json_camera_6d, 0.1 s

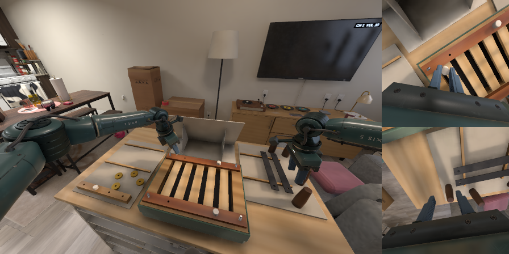R 385 172 470, 15 87 47, 25 -50 83, 50. L -73 111 620, 26 74 62, 52 44 -73, 18. Base. Camera 582, 0 -86 -52
{"right": {"position": [0.385, 0.172, 0.470], "rotation": [-0.957, 0.011, 0.291, 0.247, -0.499, 0.831], "gripper": 0.050}, "left": {"position": [-0.073, 0.111, 0.620], "rotation": [0.815, -0.511, 0.272, 0.520, 0.439, -0.733], "gripper": 0.018}, "base": [0.000, 0.000, 0.000]}

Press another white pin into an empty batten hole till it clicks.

{"right": {"position": [0.385, 0.172, 0.470], "rotation": [-0.957, 0.010, 0.291, 0.247, -0.499, 0.831], "gripper": 0.050}, "left": {"position": [-0.043, 0.119, 0.632], "rotation": [0.814, -0.514, 0.270, 0.520, 0.441, -0.731], "gripper": 0.000}, "base": [0.000, 0.000, 0.000]}
